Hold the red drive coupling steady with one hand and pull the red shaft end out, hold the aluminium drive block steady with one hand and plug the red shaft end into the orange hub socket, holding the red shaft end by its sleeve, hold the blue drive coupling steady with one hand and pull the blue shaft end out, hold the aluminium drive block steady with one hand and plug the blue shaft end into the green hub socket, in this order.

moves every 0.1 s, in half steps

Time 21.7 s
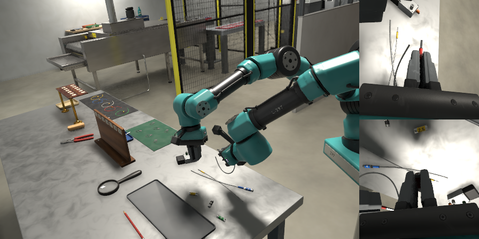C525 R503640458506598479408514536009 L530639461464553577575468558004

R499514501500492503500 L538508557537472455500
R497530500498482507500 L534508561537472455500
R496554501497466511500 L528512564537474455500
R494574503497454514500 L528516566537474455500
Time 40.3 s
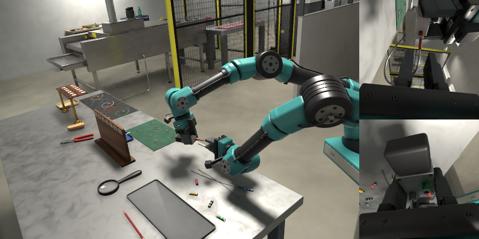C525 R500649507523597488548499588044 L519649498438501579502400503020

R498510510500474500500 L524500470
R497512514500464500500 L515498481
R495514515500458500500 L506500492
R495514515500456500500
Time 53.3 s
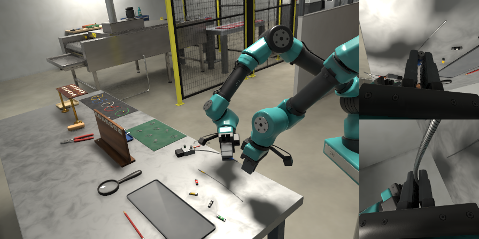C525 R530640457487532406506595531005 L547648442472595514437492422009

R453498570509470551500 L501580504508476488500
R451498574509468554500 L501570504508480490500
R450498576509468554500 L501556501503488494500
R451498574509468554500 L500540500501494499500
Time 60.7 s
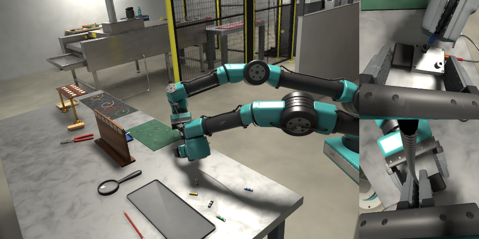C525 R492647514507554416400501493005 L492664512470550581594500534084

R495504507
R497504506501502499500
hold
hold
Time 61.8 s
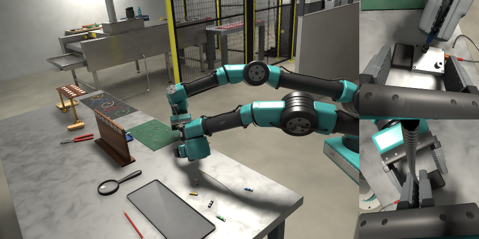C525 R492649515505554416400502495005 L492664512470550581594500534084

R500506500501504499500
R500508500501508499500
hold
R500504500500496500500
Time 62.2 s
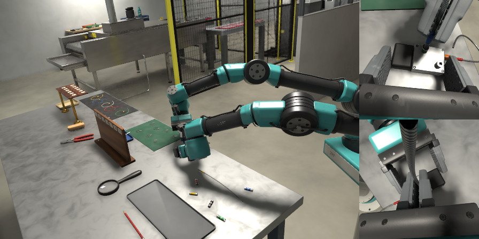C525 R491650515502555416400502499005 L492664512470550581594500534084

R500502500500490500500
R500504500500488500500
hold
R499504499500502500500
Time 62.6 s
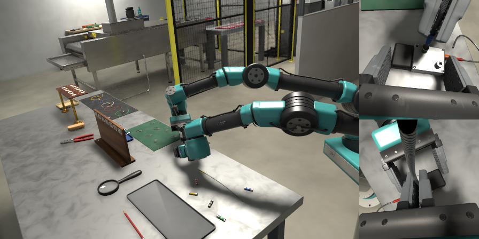C525 R492650515508554416400502492005 L492664512470550581594500535084

R499504499500508500500
hold
hold
hold
hold
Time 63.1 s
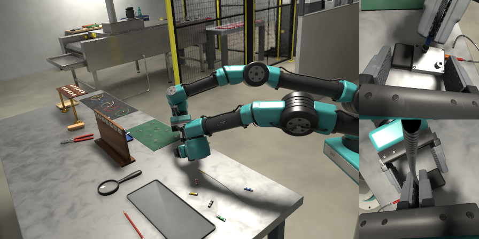C525 R491651515505555416400502496005 L492664512470550581594500535084

R500502500499500499500
R500506500496500498500
R500510500
R501512499500500503500
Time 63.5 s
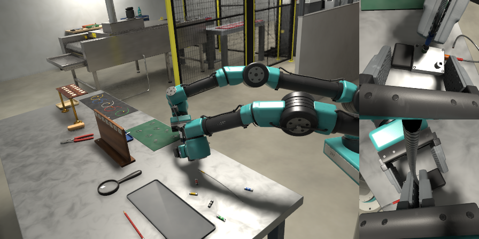C525 R491651515505553415400503496005 L492664512470550581594500535084

R501510499501500504500
R501508499503500503500
R501506499504500502500
R500506497506500500500
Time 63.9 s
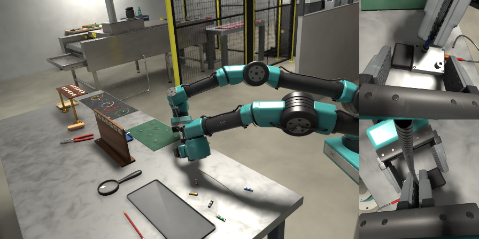C525 R492652515504555416400500496005 L492664512470550581594500535084

R499506499503500497500
R499504499502500496500
R500506500499500496500
R500506500497500500500
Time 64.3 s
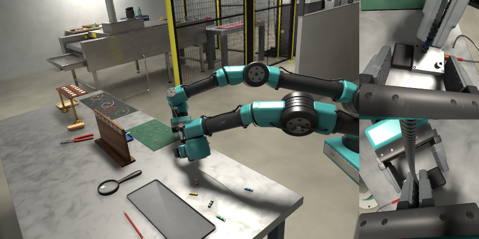C525 R492652515505556417400502496005 L492664512470550581594500535084

hold
hold
R500502500
R500500500
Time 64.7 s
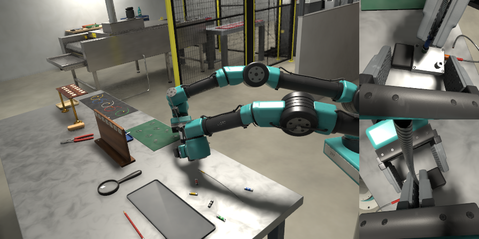C525 R492652515505555416400502495005 L492664512470550581594500535084

R500498500
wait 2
R500502500
R500506500499500499515
hold
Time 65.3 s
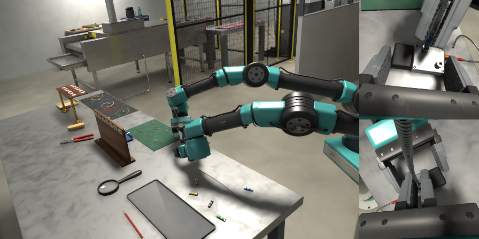C525 R492653515505554416400502496014 L492664512470550581594500535084

R500504500500500500500
hold
hold
hold
L500500500
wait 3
R500496506 L500500500500500500510
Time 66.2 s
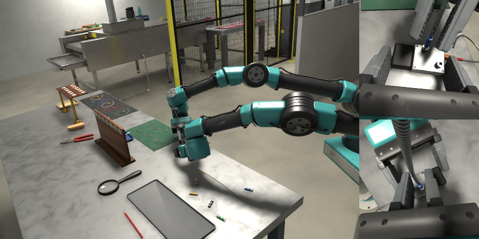C525 R492653515505555416400502495020 L492664512470550581594500534084

R499490514
R497482527
R498476537 L500502497
R502464541 L503498492
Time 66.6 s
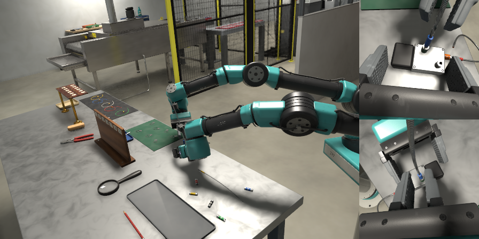C525 R491649522505555416400502496020 L492664512470550581594500534094

R509450543 L506492486
R518436540 L510486478
R524434535 L511482471
R521444526 L516466464
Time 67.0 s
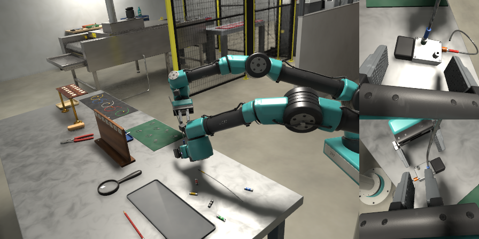C525 R495635530505555416400502496020 L494661506470550581594500535094

R513462518 L524454461
R508480509 L530438462
L533432468
L527442476
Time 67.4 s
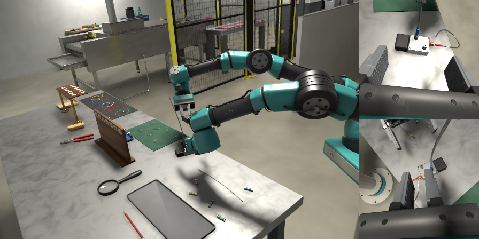C525 R497632531505555416400502495020 L500647499470550581594500535094

L519462485
L510482493
hold
L500500500
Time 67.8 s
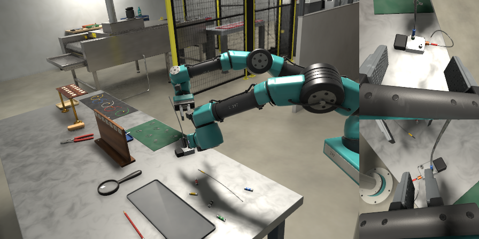C525 R497632531505555416400502495020 L502644497470550581594500535094

hold
hold
hold
hold
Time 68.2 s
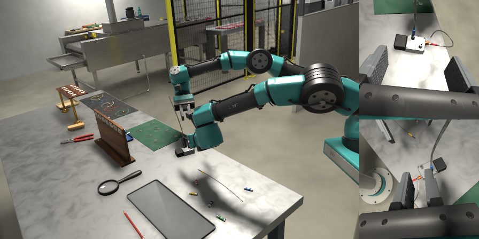C525 R497632531505555416400502495020 L502644497470550581594500535094

hold
hold
hold
hold
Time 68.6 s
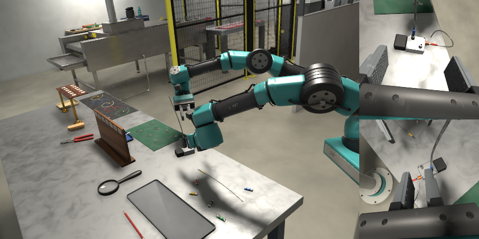C525 R497632531505555416400502495020 L502644497470550581594500535094

done
